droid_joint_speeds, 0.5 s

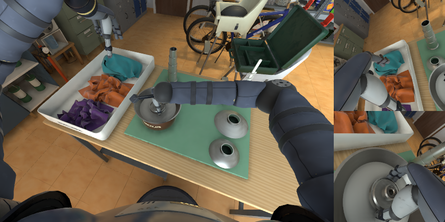R joints 75 13 -96 96 38 -72 79, 527 68 100, 0 0 -100, 97 26 0, 73, tips 15 1 125, 24 89 126, 6 89 125, -10 43 56, -22 42 51. L joints 85 44 -57 104 62 -97 49, 575 207 373, 0 0 -100, -100 0 0, 96, tips 15 12 123, 23 -106 124, 6 -106 125, -10 -40 70, -21 -38 65. Torso joints 727. Base. Camera 123 4 628, 58 3 -82, 5 -100 0

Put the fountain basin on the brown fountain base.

[0.00, 0.00, 0.00, 0.00, -0.01, 0.00, 0.00, 0.15, -0.001, -0.053, 0.000, 0.001, 0.027, -0.001, 0.000, 0.034, 0.004, 0.000, 0.000, 0.000, 0.000, 0.000, 0.000, 0.00, 0.00, 0.00, 0.00, 0.00, 0.00, 0.00, 0.00, 0.000, 0.000, 0.000, 0.000, 0.000, 0.000, 0.000, 0.000, 0.000, 0.000, 0.000, -0.007, 0.000, 0.000, -0.002, 0.000, 0.000, 0.000, 0.000]
